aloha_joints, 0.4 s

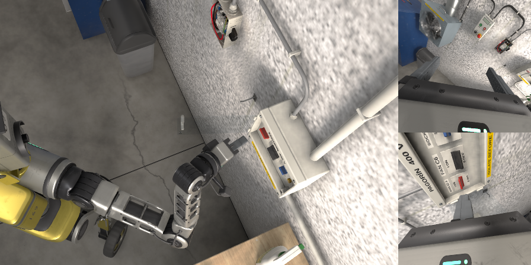R joints -11 79 81 109 62 -97 -68, 317 -592 1328, 82 -45 -36, -27 26 -93, 0. L joints 60 77 26 132 -70 94 54, 272 275 1341, 85 -43 -30, -32 -88 35, 110. Torso joints 420. Camera -68 -556 2374, 33 8 -94, 37 -93 5
[1.041, 1.335, 0.455, 2.305, -1.224, 1.632, 0.950, 1.00, -0.200, 1.375, 1.406, 1.901, 1.083, -1.688, -1.180, 0.00, 0.420]

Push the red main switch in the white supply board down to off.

[1.041, 1.336, 0.454, 2.304, -1.224, 1.632, 0.950, 1.00, -0.206, 1.433, 1.379, 1.810, 1.076, -1.640, -1.192, 0.00, 0.420]
